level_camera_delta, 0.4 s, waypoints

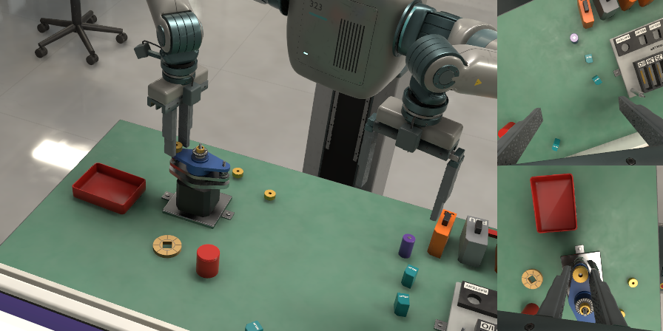R -78 901 1202, 0 100 0, 60 0 80, 32. L 320 786 945, -1 100 0, 83 0 -56, 128. Camera 1051, 5 62 79, 100 -8 0

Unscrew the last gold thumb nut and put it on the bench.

R499500500500415500468 L499500500500500499500
